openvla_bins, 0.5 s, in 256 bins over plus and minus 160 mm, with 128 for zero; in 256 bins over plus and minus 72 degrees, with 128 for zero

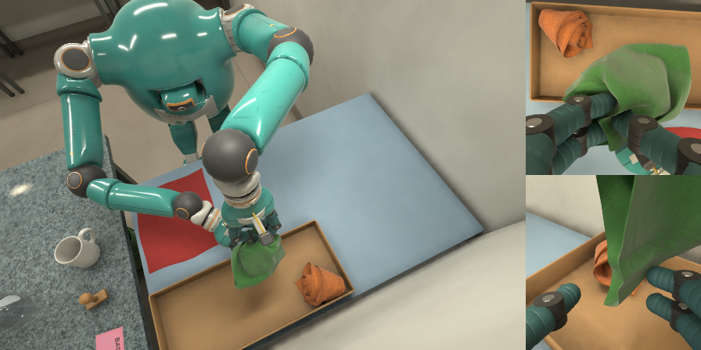R 12 196 692, 86 51 8, -44 81 -38, 50, tips 0 -34 146, 12 33 147, -12 33 147. L -9 121 531, 15 62 77, -91 39 -14, 0, tips 0 7 144, 12 -6 147, -12 -8 145. Base. Camera 833, -5 -45 -89

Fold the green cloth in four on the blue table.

128 128 128 128 128 128 59 128 134 128 128 124 128 128 123 128 128 128 128 128 128 128 0 128 128 128 128 128 128 128 128 128 128 128 128
